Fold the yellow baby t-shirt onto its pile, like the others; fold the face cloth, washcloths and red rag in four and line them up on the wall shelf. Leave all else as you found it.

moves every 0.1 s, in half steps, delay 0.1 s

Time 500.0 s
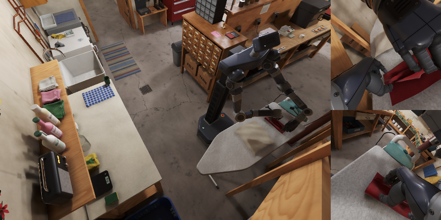C556 R743852455500600500584500555036t514521624i521573625m504573625r487573622l472575610e647810440 L761854427497600498584503555021t515478624i515428625m506456574r490460566l478461559e765801513

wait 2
R499500502t501497500i500502500m500502500r500502500l500503500
R500502503t501496500i500504500m500504500r500504500l500505500 L497500500
R502504504
R503504503m500502500r500502500l500501500 L498500499t500499500
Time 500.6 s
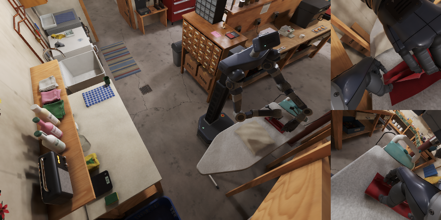C556 R743852456500600500584500555040t515519624i521575625m504575625r487575622l472577610e647810440 L761854427497600498584503555021t515478624i515428625m506456574r490460566l478461559e765801513

R500504503 L498502499t500494499i500504499m500500499r500500499
R497506500i500499500m500499500r500499500 L496504499t500497500i500503500m500500501r500499500
R496510499 L494504501t500495499i500504499m499500500r500500499
R497510500t500501500r500497500l500498500 L494504501t501490498i501510498m500500498r500500498l500499498
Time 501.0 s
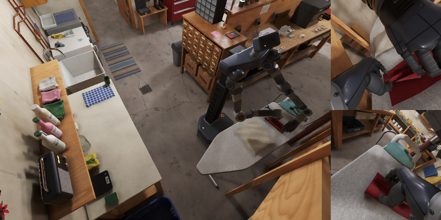C556 R744854456500600500584500555044t515517624i521576625m504576625r487577622l472579610e647810440 L760855427497600498584503555016t515475624i515430625m506457574r490460566l478461559e765801512

R496510502r500499500l500499500e498498496 L494506501t500501500i499500500m500499500r500501500l501500500
R496510502t500500501r500499500l500498500 L494506501t500494499i500506499m500500499r500500499l501500499
R497508500t500504500i500498500m500498500r500495500l500495500 L496504499t499503501i499498501m500500502r500500501l500500501
R497508500t500509499i500495499m500497499 L494504498t500496500i500503500m500501500
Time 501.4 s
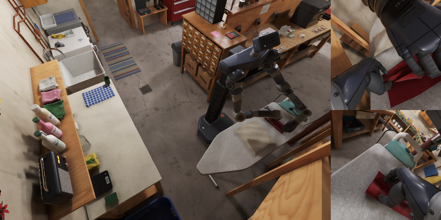C556 R744856456500600500584500555043t515518624i521576625m504576625r487575622l472577610e647810440 L760857427497600498584503555009t515470623i515435624m506456573r490460565l479461558e764801512

Ri500495499m500497499l500496500 Lt501488497i502511497m500500498r500499498l500500498
Rm500497500r500497500l500497500 Lt502482495i503517495m500500497r500500497
Rt500501500i500499500r500497500l500497500 Lt501488497i502511497m500500497r500500497l501499497
Rt500498501 Lt500498500i500501500m500500497r500500497l501499498
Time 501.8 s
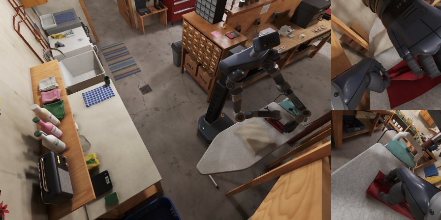C556 R744857455500600500584500555030t516526623i521571624m504572625r487570622l472572610e647810440 L759857426497600498584503555000t516460621i517445622m506457572r490460563l479461557e764801512

Ri500500501r500498500l500498500 Lt499501501i499499501m500500497r500500497l501499498
Rm500499500r500498500l500498500 Lt500502501i499498501m500500497l500500498
Ri500499500r500498500l500498500 Lt500503501i499497501m500500497r500499497l500500498
Ri500499500m500499500r500498500l500498500 Li499497501m500499498r500499499
R497500500m500499500 Lt499503501i499497501m500500501r500499501l500500501
R497502500 L497500503t499503501m500500503r500500502l500500502
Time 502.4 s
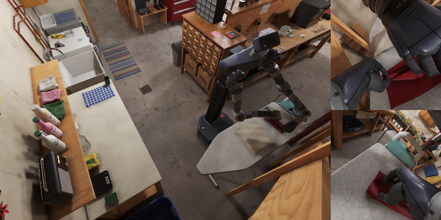C556 R744857455500600500584500555031t515524624i521570625m504570625r487566622l472568610e647810440 L759857426497600498584503555000t516463623i516442624m506456566r490459559l479460553e764801512

R499504502 L497502503i500498501m500500504r500500503l500501503
R497504503l500499500 Lm500500503
R496506502r500499500 L497500500t500501500r500500502l501501502
L497502500m500500502r500500502
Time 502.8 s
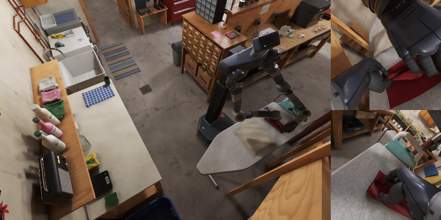C556 R744857456500600500584500555031t515524624i521570625m504569625r487565622l472567610e647810441 L759858426497600498584503555002t515465624i516439625m507456570r490459562l478460556e764801512

R497504500 Ll500500501
Ll500500501
Lm500500501
L499502502r500501501
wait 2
R499506502r500501500 Lt500501501i499498501m500500501l500500501
Rt500499500i500501500m500501500r500504500l500503500 L500502503t500502501i499497501
R500504503t500496500i500504500m500504500r500509500l500509500 L503502503t500506501i499494501m500500501r499500501l500500501
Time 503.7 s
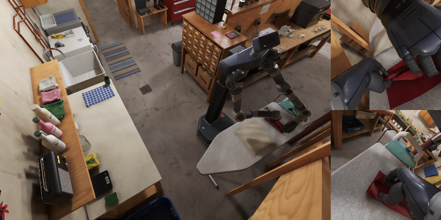C556 R744857456500600500584500555031t515523624i521569625m504569625r487565622l472566610e647810441 L759858426497600498584503555002t515466624i516440625m507457573r491460565l479461559e764801512

R502504504i500505500m500505500r500509500l500510500 L505504504t500507500m500500501
R503504505t500494500i500508500m500507500r500509500l501509499 L505504504t500509500i499492500r500500501
R503504505t500494501i500507501m500507501 L503502505t500508500i499492500
R502504504t500492500i500509501m500508501r500505500l500505500 L503502505t500510500i499490500
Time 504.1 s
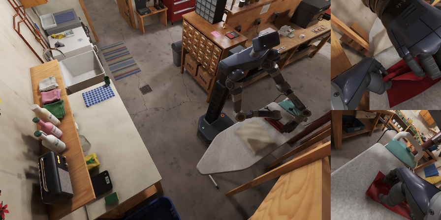C556 R745857456500600500584500555039t515520624i521574625m504574625r487575622l473577609e647810441 L760858427497600498584503555009t515470624i515436625m507456574r490460566l478461559e764801512

R502504504t500493500i500508501l500503500 L503504505t500509501i500491501
R502506504t500491500i501509500m501507501r500504500l500504500 L503502505t500509500i500491500
R502504504t500493500i501509500m501506500l500502500 L503502505t500509501
R503504505t500493500i501510500m500508501r500503500l500504500 L505504504t500512501i500492500
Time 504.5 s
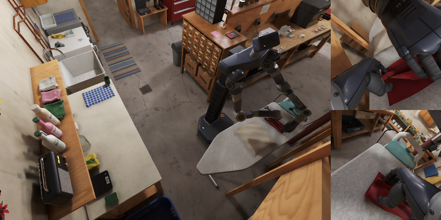C556 R745857457500600500584500555053t515512624i521580625m504580625r487580622l473582609e648810441 L761858427497600498584503555021t515477624i515426625m507456574r490460566l479461559e764801512

R505504504i500508500r500502500l500502500 L506504505t500510501i500497501
R503504505m500506501 Lt500510501i500499501
R502504504t501500500i500503500m500504500r500499500l500498500 L503504505t499500500i500502500
Rt501508500i500496500m500499500r500496500l500496500 Lt500492499i500508499m500500498r500499498l500500499
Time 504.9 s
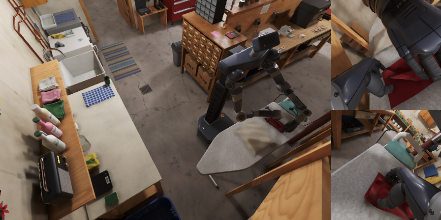C556 R746857457500600500584499554063t515507624i521587625m504583625r487582622l473584609e649810441 L761858427497600498584503555027t515481624i515422626m507456574r490460566l479461559e764801512

Rt501516499i500491500m500497500 Lt500486498i501512498m500500497r500500497l501500497
Rt501523498i499487500m500494500 Lt500487498i501511498m500500497
Rm500495500r500498500l500498500 Lt501491499i501506499m500500497r500500497l501499497
Rt500508499i500491499m500494500r500495500l500495500 Lt500497500i500501500m500500497r500500497l501499498
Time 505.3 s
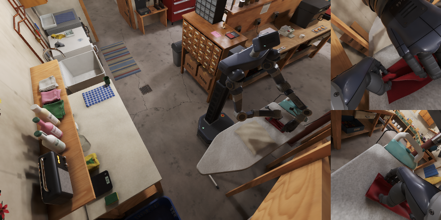C556 R747857457500600500584499555045t516521624i521582625m504580625r487579622l473581609e649810441 L762858428498600498584503555011t515471623i516433624m507456571r490460563l479461557e764801512

Ri500492499m500495500r500493500l500493500 Lt500501501i500498501m500500497l500500498
Rt500497501m500496500r500493500l500493500 Li499498501m500500497r500499498l500500498
Rt500497501m500497500r500495500l500495500
Rt500496501i500498500r500497500l500497500 Lt500501501m500500501r499499500l500499501
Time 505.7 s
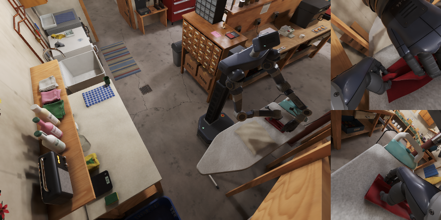C556 R747857457501600500584499555031t516528623i521574625m504574625r487572622l472574609e649810441 L762858428497600498584503555009t515469623i516433624m507456568r491460560l479460554e764801512

Rm500498500r500497500l500498500 Lr499500502l500500502
Rt499497501l500498500 Lt500502501i500498501m500500503
Lm500500503r500500503l500501502
Rt500497500
Rt500497500l500499500 Lm500500502r500500502l501500502
